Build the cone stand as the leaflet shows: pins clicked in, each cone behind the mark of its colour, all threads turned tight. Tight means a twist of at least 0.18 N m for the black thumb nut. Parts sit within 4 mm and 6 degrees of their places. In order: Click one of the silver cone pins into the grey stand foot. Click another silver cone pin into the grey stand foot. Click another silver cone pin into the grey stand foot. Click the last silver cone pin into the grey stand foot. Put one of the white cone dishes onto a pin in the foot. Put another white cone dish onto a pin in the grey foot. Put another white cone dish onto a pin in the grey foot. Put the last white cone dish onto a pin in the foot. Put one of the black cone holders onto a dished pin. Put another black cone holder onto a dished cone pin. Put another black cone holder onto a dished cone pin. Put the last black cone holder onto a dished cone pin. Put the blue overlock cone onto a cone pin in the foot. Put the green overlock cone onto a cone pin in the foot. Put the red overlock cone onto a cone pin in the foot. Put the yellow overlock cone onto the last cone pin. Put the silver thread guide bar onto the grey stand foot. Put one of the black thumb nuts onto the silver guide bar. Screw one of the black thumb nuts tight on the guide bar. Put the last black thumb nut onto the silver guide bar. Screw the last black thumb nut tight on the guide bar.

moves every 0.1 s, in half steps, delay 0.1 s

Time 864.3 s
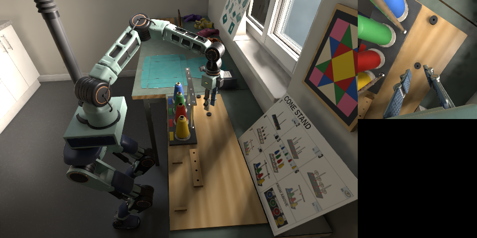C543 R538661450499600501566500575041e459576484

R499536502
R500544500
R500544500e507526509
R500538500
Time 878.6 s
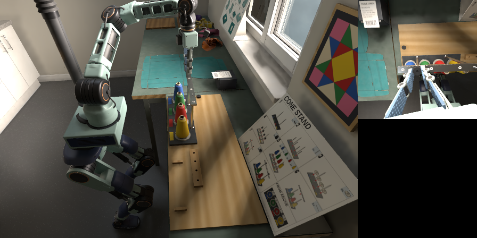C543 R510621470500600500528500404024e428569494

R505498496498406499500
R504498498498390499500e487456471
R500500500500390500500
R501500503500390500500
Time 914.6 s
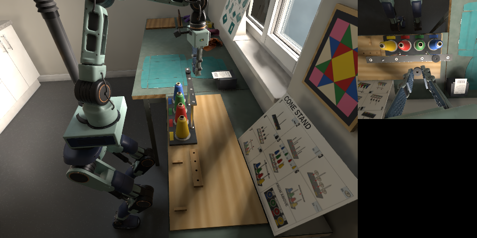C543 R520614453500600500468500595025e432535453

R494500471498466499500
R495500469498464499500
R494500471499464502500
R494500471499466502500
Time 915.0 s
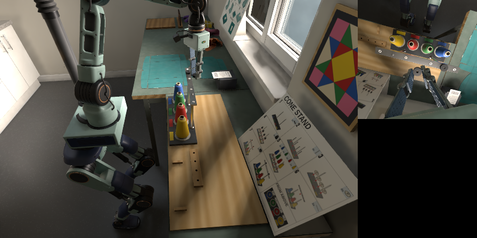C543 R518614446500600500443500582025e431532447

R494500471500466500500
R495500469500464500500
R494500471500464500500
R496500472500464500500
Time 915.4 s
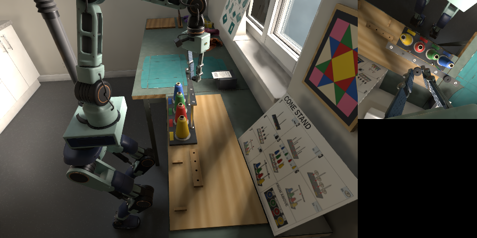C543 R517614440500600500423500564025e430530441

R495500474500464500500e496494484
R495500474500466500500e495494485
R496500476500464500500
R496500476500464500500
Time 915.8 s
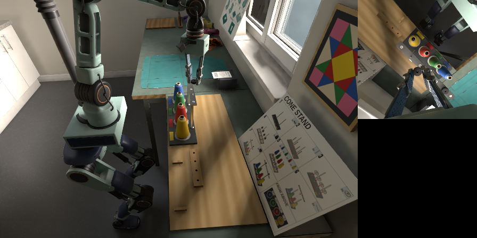C543 R516614434500600500408500540025e429528436

R496500479498466499500
R497500482498466499500
R497500486500470500500
R497502486500476500500
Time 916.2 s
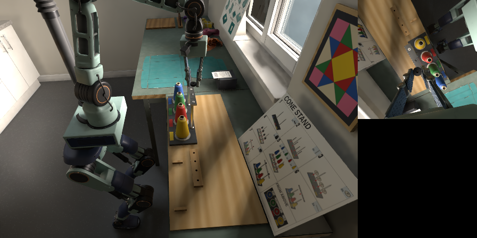C543 R515614429500600500401500514025e428527431

R496504479500486500500
R495508474
R498510480
R500510493
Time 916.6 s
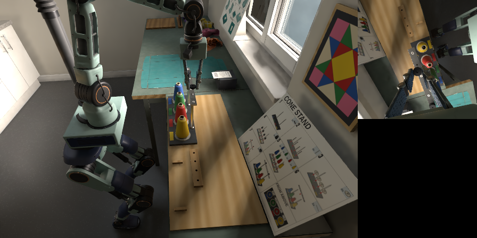C543 R514615425500600500400500502025e428527429

hold
hold
hold
hold
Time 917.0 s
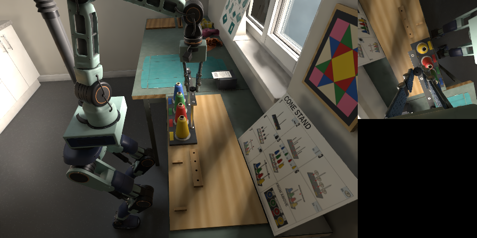C543 R514616424500600500400500503025e428527429

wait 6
R500502500
R498508499
R499512497499498502500
R499512497
R500510500
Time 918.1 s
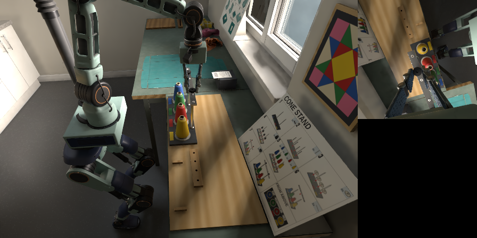C543 R514618423500600500400500502025e428527430

R500510500
R500510500
R500512500
R498512499
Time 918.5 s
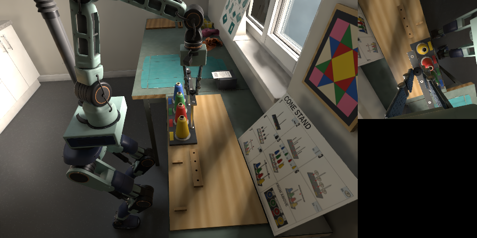C543 R514620423500600500400500502025e429527431

R498510499
R500500500
hold
hold
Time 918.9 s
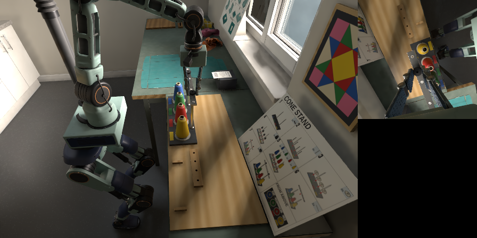C543 R514621423500600500400500502025e429527431

hold
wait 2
R498500499500544500506
R498500499500586500500
R498500499500600500500e500504519
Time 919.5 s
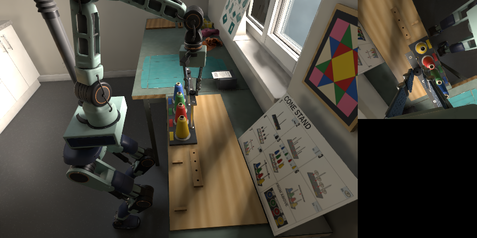C543 R514621423500600500403500525026e429527431

R498500499500596500500
R498500499500574500500
R498500499500548500500
R498500499500536500500
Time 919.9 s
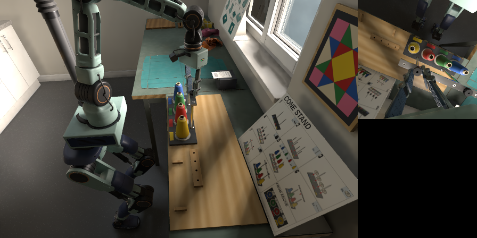C543 R514621424500600500435500576026e429528435

R498498499500534500500e500502516
R498498499500534500500
R498498499499538502500
R498498499500562500500
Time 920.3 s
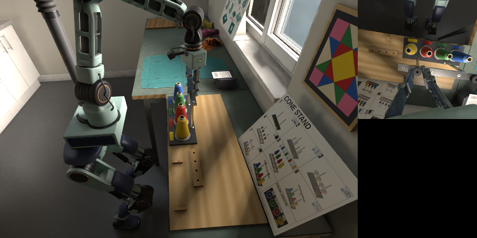C543 R514621424500600500458500591026e429529437

R498498499498588499500e502512539
R498498499500598500500
R499498497500602500500e511524563
R499498497500602500500
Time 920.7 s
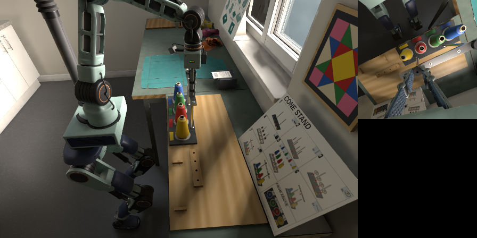C543 R514621424500600500521500598026e430531445

R499498497498602499500
R499498497498600499500
R499498497500602500500e521542566
R499498497500602500500
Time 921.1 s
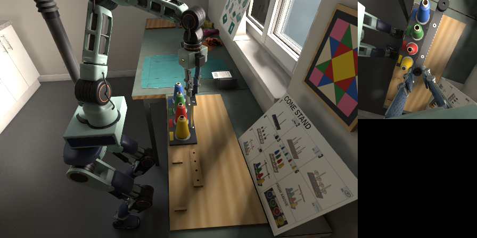C543 R514621424500600500584500554026e433537458

R499498497498602499500
R499498497498600499500
R499498497500602500500
R499498497500602500500e530554546
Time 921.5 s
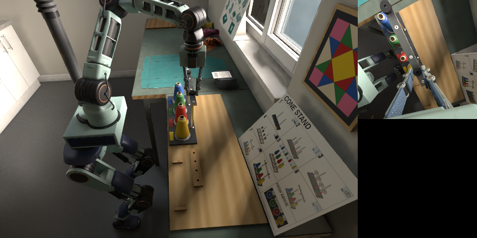C543 R514621424500600500598500480026e439547471

R499498497498602499500
R499498497497600501500
R499496497498602499500
R499496497498600499500e532554529
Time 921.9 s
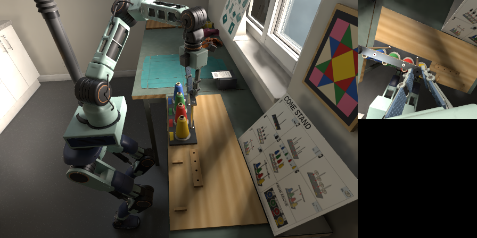C543 R514621424500600500556500417026e445558479

R500496496500594500500
R500496496498558499500
R499496497498520499500
hold
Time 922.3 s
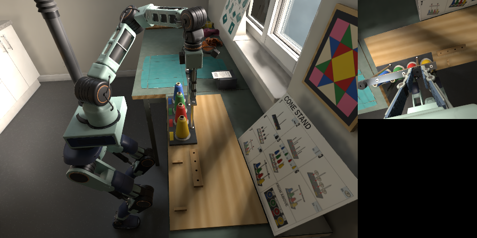C543 R514621424500600500505500400026e451568484

hold
R500500500500500500500
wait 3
R499498497500454500510
R499496497499408502508
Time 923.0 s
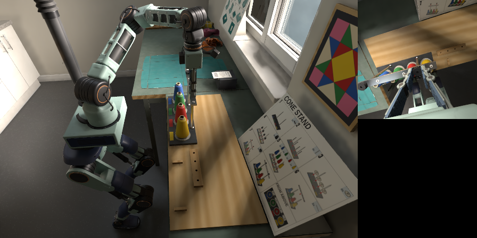C543 R514621424500600500508500400026e451568484

R499496497499390502500
R501498498500390500500e469448470
R500500500500392500500
R500500500500392500500
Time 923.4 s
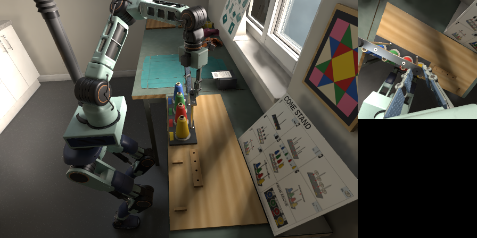C543 R514621423500600500579500438034e444557478

R499500502500392500500
R500500500500392500500e471452455
R500500500499390502500
R500500500499392502500
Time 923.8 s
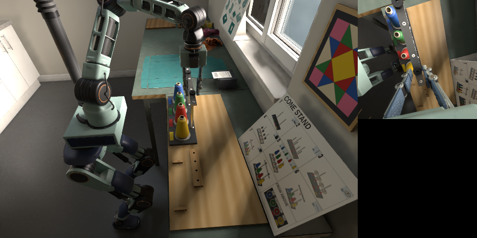C543 R514621423500600500599500516034e438545469

R500500500500394500500
R500500500500392500500e477460437
R499500502500392500500
R499500502500392500500
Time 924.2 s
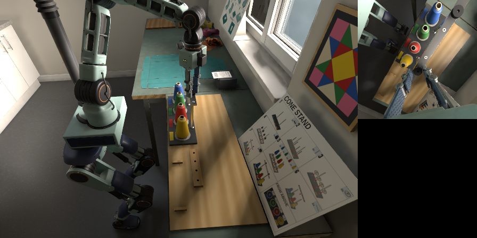C543 R514621423500600499555501583034e433536455

R500498500500392500500e488476439
R500498500500392500500
R500500500499392502500
R500500500499394502500e499490460
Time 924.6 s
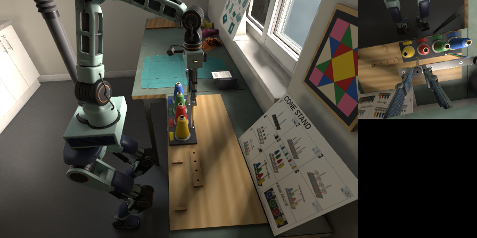C543 R513621423500600500475500597034e430530441

R502500501500392500500
R500500500500392500500
R498500499500392500500e500496481
R500500500500390500500
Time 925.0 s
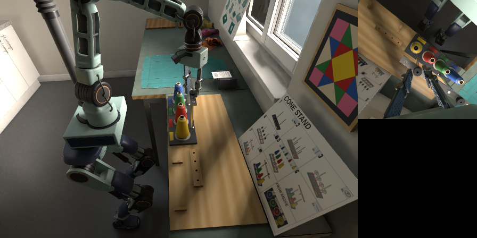C543 R514621423500600499412500548034e429528432

R499500502499392502500
R500500500499392502500
R502500501500390500500
R500500500500392500500
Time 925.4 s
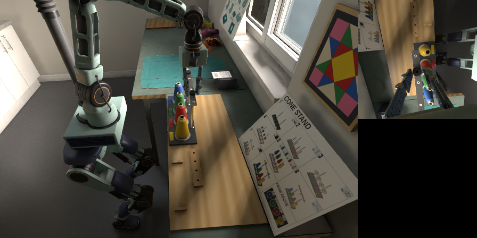C543 R514621424500600499405500468034e429527429

R498500499500392500500
R500500500500398500500
R500500500500438500500
R500500500500486500489
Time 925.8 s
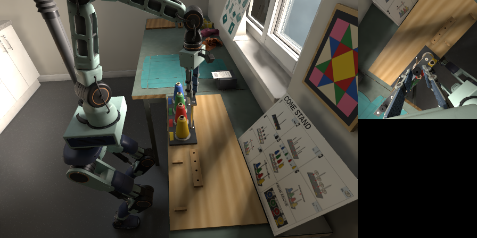C543 R514621423500600499454500411034e429527426

R500500500500544500500e502502513
R500500500500588500500
R500500500500606500500
R499500497500612500500
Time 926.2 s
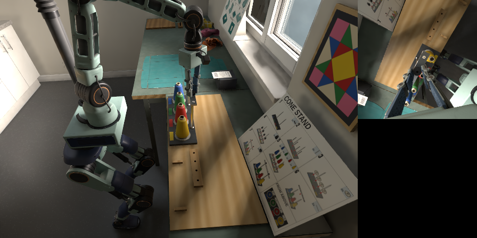C543 R514621424500600499423500437026e429527428

R499500497500612500500
R499500497500610500495e500502516
R499500497500610500500
R498500499500610500500
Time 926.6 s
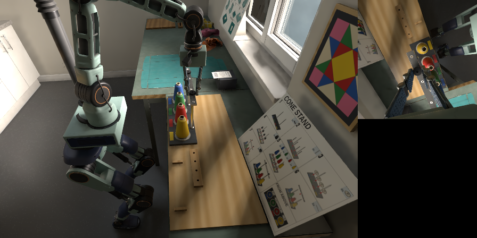C543 R514621424500600500401500516026e429527430

R498500499500612500500e500504523
R498500499500610500500
R498500499500610500500e501508533
R498500499500610500500
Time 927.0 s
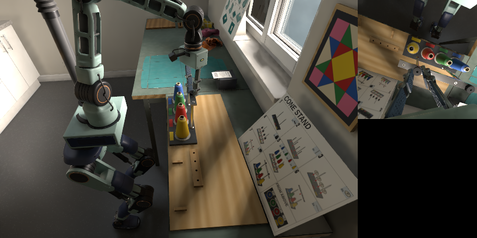C543 R514621424500600500446500584026e429528435

R498500499498612499500e505514550
R498498499500612500500
R498498499500608500500e510524564
R498498499500604500500
